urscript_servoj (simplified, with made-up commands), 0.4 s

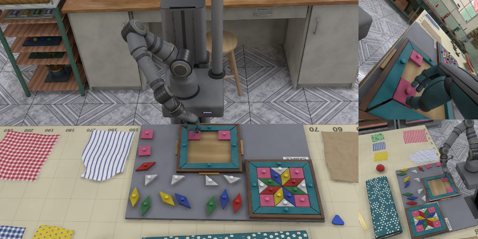R joints -85 -47 -87 137 -17 39 -67, 341 49 61, 0 0 -100, 25 97 0, 19, tips 13 23 105, 20 55 105, 5 55 105. Torso joints 539. Base. Camera 1477 152 1270, -70 -9 -71, -6 100 -7
servoj([-1.4781, -0.8248, -1.5209, 2.3935, -0.3053, 0.6798, -1.1695])
rq_move(195)
set_thumb([0.013, 0.023, 0.105])
set_index([0.020, 0.055, 0.105])
set_middle([0.005, 0.055, 0.105])
set_torso([0.539])
set_base([0.000, 0.000, 0.0000])

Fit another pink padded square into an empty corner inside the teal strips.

servoj([-1.1370, -0.8457, -1.4587, 2.3844, -0.3040, 0.7521, -1.1785])
rq_move(196)
set_thumb([0.012, 0.024, 0.105])
set_base([0.000, 0.000, -0.0001])
